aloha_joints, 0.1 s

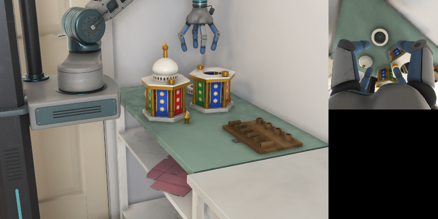R joints -73 56 51 49 2 80 116, 602 300 965, 0 -1 -100, -21 -98 1, 98, tips 0 -58 157, 58 0 158, 0 58 157, -58 0 157. Torso joints 591. Base. Camera -173 -1286 1304, 34 88 -33, 93 -37 -1
[-1.269, 0.979, 0.885, 0.861, 0.042, 1.401, 2.029, 0.61, 0.000, -0.058, 0.157, 0.058, 0.000, 0.158, 0.000, 0.058, 0.157, -0.058, 0.000, 0.157, 0.591, 0.000, 0.000, 0.000]

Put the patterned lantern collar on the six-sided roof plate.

[-1.261, 0.950, 0.958, 0.869, 0.001, 1.315, 1.933, 0.61, 0.000, -0.059, 0.157, 0.059, 0.000, 0.158, 0.000, 0.058, 0.157, -0.058, 0.000, 0.158, 0.590, 0.000, 0.000, 0.000]
